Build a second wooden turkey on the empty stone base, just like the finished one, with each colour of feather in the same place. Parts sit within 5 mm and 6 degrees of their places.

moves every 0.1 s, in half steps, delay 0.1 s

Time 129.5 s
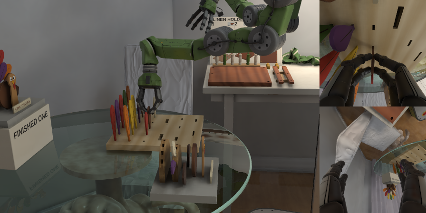C520 R547584785448583477540500408126t518426647i518574647m482574647r482426647e610566736 L487643645495593464599500485001t519509646i518492646m482491646r482507646e555573625

L501430496
L498414488502500500500
L497402476504500499500
L496402456504500497500
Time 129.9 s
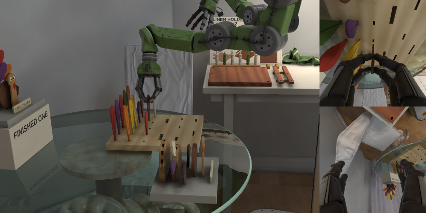C520 R547584785448583477540500408126t518426647i518574647m482574647r482426647e610566736 L487629644494593465599501485000t519509646i518492646m482491646r482507646e556567624

L498414436506500497500
L499432415506498497500
Re498498502 L503450399506498497500e514502452
L505464388506500497500
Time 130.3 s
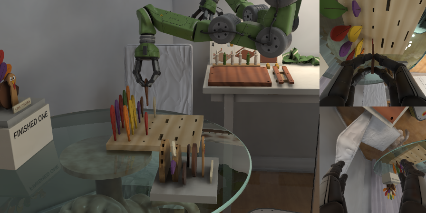C520 R547584785448583477540500408126t518426647i518574647m482574647r482426647e610566736 L487611632495595469599500485000t519509646i518492646m482491646r482507646e558560616

L511476386506500499500
L513484383506500499500
L517492385506500497500
L519494385506500497500
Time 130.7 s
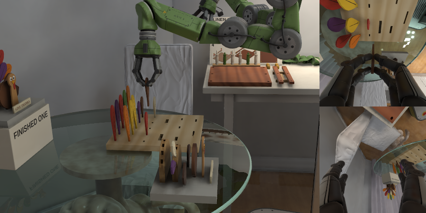C520 R547584785448583477540500408126t518426647i518574647m482574647r482426647e610565736 L488605608495596474599501485000t519509646i518492646m482491646r482507646e564563605

L521496386506500499500
L525500386506500499500
L528502387506500499500
L530502387506500497500
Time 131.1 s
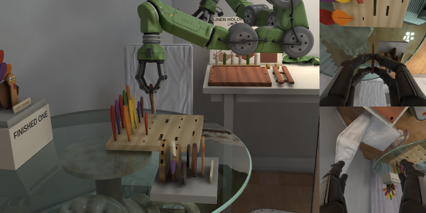C520 R547584785448583477540500408126t518426647i518574647m482574647r482426647e610565736 L493604585496598479599501484000t519509646i518492646m482491646r482507646e569567596

L530504389506500497500
L532506391506500499500
L536508390504500499500
L539508396504500499500
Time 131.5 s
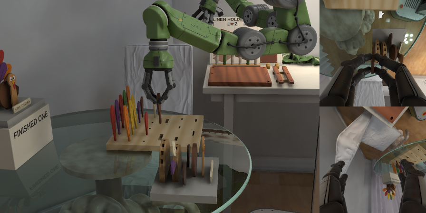C520 R547584785448583477540500408126t518426647i518574647m482574647r482426647e610565736 L498605564497599484599500484000t519509646i518492646m482491646r482507646e572569588

L538510406
L534514421502500500500
L529520442
L520522465
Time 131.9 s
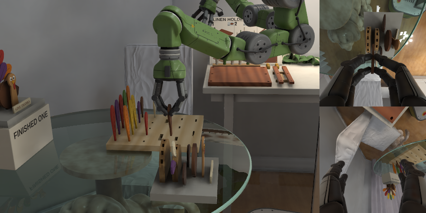C520 R547584785448583477540500408126t518426647i518574647m482574647r482426647e610565736 L506607543497599487599501484000t519509646i518492646m482491646r482507646e574571582

L511526489
L504520501
hold
L502502500
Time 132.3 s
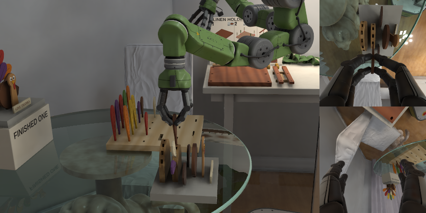C520 R547584785448583477540500408126t518426647i518574647m482574647r482426647e610565736 L510613537497599488599501484000t519509646i518492646m482491646r482507646e575575581

hold
hold
hold
hold
L502500502
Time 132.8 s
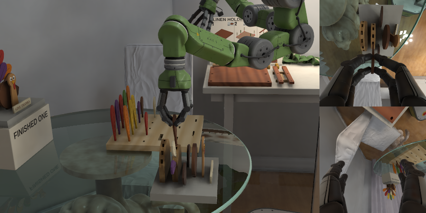C520 R547584785448583477540500408126t518426647i518574647m482574647r482426647e610565736 L510613537497599487599501484000t519509646i518492646m482491646r482507646e575575581

hold
hold
hold
L502502500500498500500
L502506500500494500500
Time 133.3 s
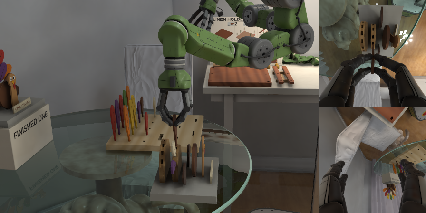C520 R547584785448583477540500408126t518426647i518574647m482574647r482426647e610565736 L510613537497599487599501484000t519509646i518492646m482491646r482507646e575575581

L504510499500494500500
L504510501
L502510502
L500510502
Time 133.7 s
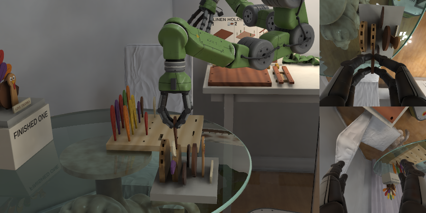C520 R547584785448583477540500408126t518426647i518574647m482574647r482426647e610565736 L510615538498599487599500487000t519509646i518492646m482491646r482507646e576576582

L502510502
L502510502
L502510502
L502510502
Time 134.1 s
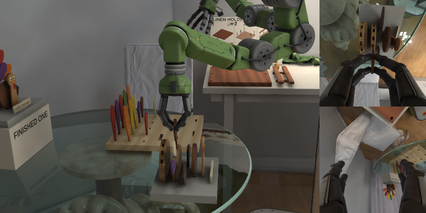C520 R547584785448583477540500408126t518426647i518574647m482574647r482426647e610565736 L510617538498599487599500487000t519509646i518492646m482491646r482507646e576577582

L502510502
L502510502
L502510502
L502512502
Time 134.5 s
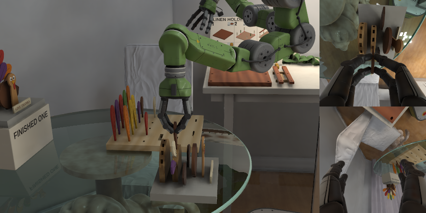C520 R547584785448583477540500408126t518426647i518574647m482574647r482426647e610565736 L510620539498599487599501487000t519509646i518492646m482491646r482507646e577578583

L502512502
L502510502
L502506502
L502504500
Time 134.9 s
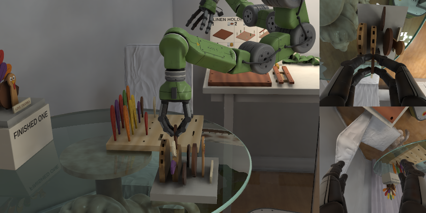C520 R547584785448583477540500408126t518426647i518574647m482574647r482426647e610565736 L510622539498599487599500487000t519509646i518492646m482491646r482507646e577579583

hold
hold
L502502500502498500500t500494497i500510496m500509496r500491496
Lt500499500i500501500m500501500r500499500
Lt500501500i500499500m500499500r500501500
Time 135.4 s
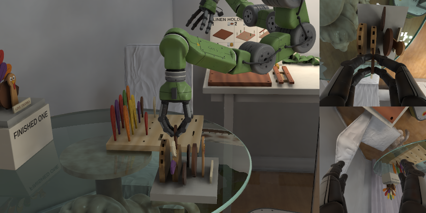C520 R547584785448583477540500408126t518426647i518574647m482574647r482426647e610565736 L510623540498599487599501488001t519509646i518492646m482491646r482508646e577579583

Lt500501500i500499500m500499500r500501500
L502502500t500502500i500498500m500498500r500502500
Lt500503500i500498500m500498500r500502500
Lt500507500i500492500m500493500r500508500
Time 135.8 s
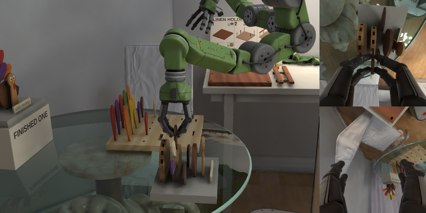C520 R547584785448583477540500408126t518426647i518574647m482574647r482426647e610565736 L510623540498599488599501488005t519511646i518490647m482488646r482510646e577579583

L502496498t500505500m500495500
L501480494
L501464490t500501500
L500454488m500499500
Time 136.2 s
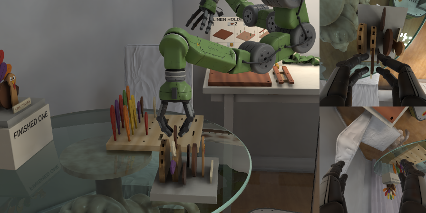C520 R547584785448583477540500408126t518426647i518574647m482574647r482426647e610565736 L510621539498599488599501488018t519517646i518483647m482483646r482517646e577579583

L499452490e489480491
L493460505e487490496
L483474524498500500500e488494504
L472488548496502501500e488496516
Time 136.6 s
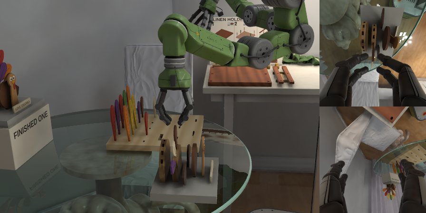C520 R547584785448583477540500408126t518426647i518574647m482574647r482426647e610565736 L509612538498599488599501488019t519518646i518482647m482482646r482518647e575575581

L464494565494502499500e487498522
L458498582490502499500
L452500593486502500500
L451504599486504500500
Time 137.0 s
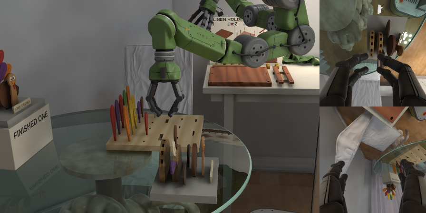C520 R547584785448583477540500408126t518426647i518574647m482574647r482426647e610565736 L502610551498598482599500487020t519518646i518482647m482482646r482518647e572574586

L451506599486504500500
L451506599486504502500
L451506599486504502500
L450506597486502500500
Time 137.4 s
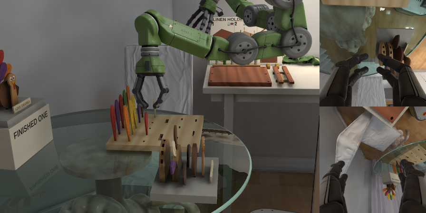C520 R547584785448583477540500408126t518426647i518574647m482574647r482426647e610565736 L492611570498596472599498485020t519518646i518482647m482482646r482518647e566573594

L450506597486502500500
L451508599486504502500
L450510597486504502500
L453510591488504502500
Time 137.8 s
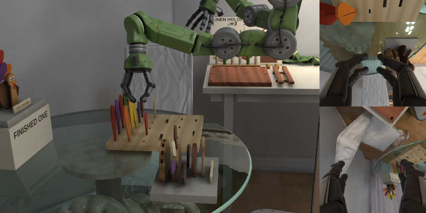C520 R547584785448583478540500408126t518426647i518574647m482574647r482426647e610565736 L481613591498592462599495484020t519518646i518482647m482482646r482518647e555570604

L457512584490504501500
L466516567494502501500
L476520548
L487524524
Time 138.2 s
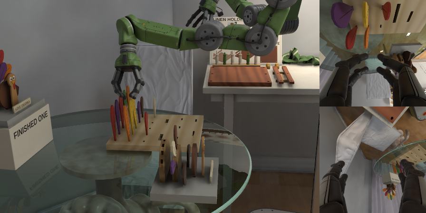C520 R547584785448583477540500408126t518426647i518574647m482574647r482426647e610565736 L471615610497588453598493482020t519518646i518482647m482482646r482518647e544565615

L495524509
L500516500
hold
hold
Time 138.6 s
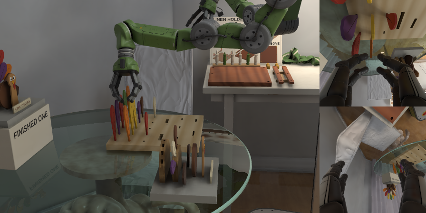C520 R547584785448583477540500408126t518426647i518574647m482574647r482426647e611565736 L468620616497588453598493482020t519518646i518482647m482482646r482518647e542565617

hold
L499512496500496500500e490488503
L497528496498494498500
L499540496
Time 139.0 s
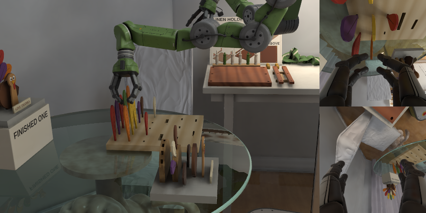C520 R547584785448583477540500408126t518426647i518574647m482574647r482426647e611565736 L467622616498588453598493484020t519518646i518482647m482482646r482518647e542565617

L502546498
L502540498
L502530498502500502500
L502516498
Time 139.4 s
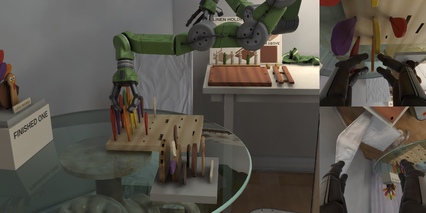C520 R547584785448583477540500408126t518426647i518574647m482574647r482426647e611565736 L467631616499588452599493484020t519518646i518482647m482482646r482518647e540566618

hold
L502498498500500500500
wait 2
L504500497t500498500i500504499m500502500r500497500
Lt500495500i500506499m500504500r500495500
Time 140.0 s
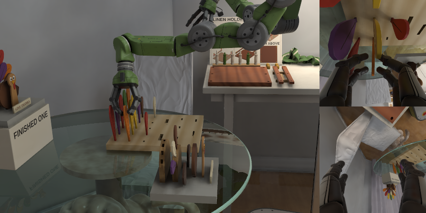C520 R547584785448583477540500408126t518426647i518574647m482574647r482426647e611565736 L467633616499588452599493485020t519518646i518482647m482482646r482518647e540567618

Li500506500m500504500
Lt500495500i500505500m500504500r500495500
Lt500495500i500505500m500504500r500495500
Lt500495500i500505500m500504500r500495500
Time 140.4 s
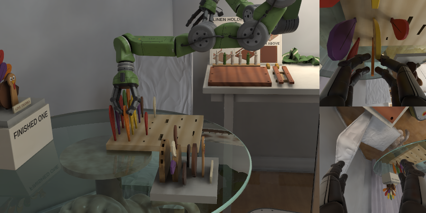C520 R547584785448583477540500408126t518426647i518574647m482574647r482426647e611565736 L467633616499588452599493485008t519512646i518488647m482486646r482513647e540567618

Lt500495500i500505500m500504500r500495500
Lt500501500i500500499m500504500r500497500
Lt500498499i500504498m500501499r500497499
Lt500493496i500511495m500508496r500490495
Lt500487494i500518492m500515492r500483491
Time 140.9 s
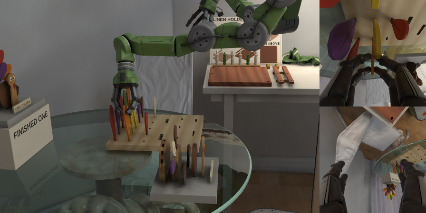C520 R547584785448583477540500408126t518426647i518574647m482574647r482426647e611565736 L467633616499588452599493485003t519509647i518490647m482490646r482509647e540567618

Lt500486493i500522489m500519490r500480489
L502496498i500521490m500518491r500481490
L502482498t500487494m500518492
L501464496
L503456492
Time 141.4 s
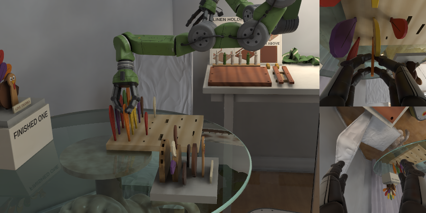C520 R547584785448583477540500408126t518426647i518574647m482574647r482426647e611565736 L467631616499588453599493485000t519508646i518491646m482491646r482508646e540567618

L506456483
L511460464504500499500
L514464442506500499500
L520468419512500498500
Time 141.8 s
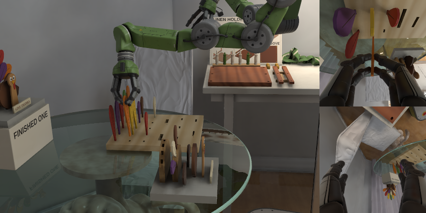C520 R547584785448583477540500408126t518426647i518574647m482574647r482426647e611565736 L469622611498589454599494484000t519508646i518492646m482491646r482508646e542565615

L524468404520498497500
L526472394524498497500
L526474392526500497500
L526476392526500497500
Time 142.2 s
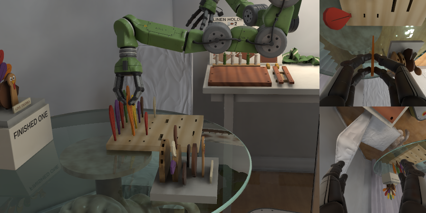C520 R547584785448583477540500408126t518426647i518574647m482574647r482426647e611565736 L474616591500595468599495484000t519508646i518492646m482491646r482508646e549566603

L526478392526498499500
L526482390526498499500
L526484392526500497500e502488437
L528486391526500497500e496488436
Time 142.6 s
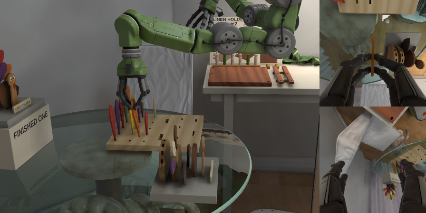C520 R547584785448583477540500408126t518426647i518574647m482574647r482426647e610565736 L479611568501599487599497483000t519508646i518492646m482491646r482508646e553564590

L528488389526498497500
L526488390526498499500
L526490392526500499500
L528492391526500499500
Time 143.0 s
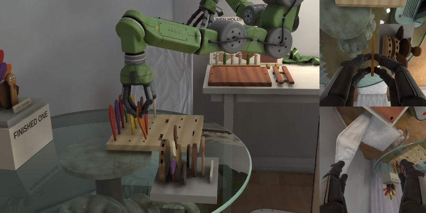C520 R547584785448583477540500408126t518426647i518574647m482574647r482426647e610565736 L485609546502600507599499483000t519508646i518492646m482491646r482508646e553560575

Re498498500 L530494391526500499500e481476414
L528498391524500499500
L527502396522498499500
L524502410516498498500
